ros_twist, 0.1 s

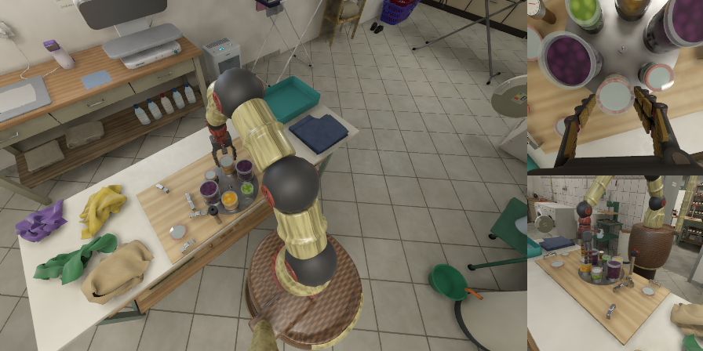R 659 -70 124, -1 0 -100, 26 97 0, 76. Camera 36 150 1003, 42 -31 -85, -59 -80 0

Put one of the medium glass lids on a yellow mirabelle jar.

twist: {linear: {x: -0.005, y: 0.000, z: -0.010}, angular: {x: 0.00, y: 0.00, z: 0.00}}
gripper: {position: 0.066}
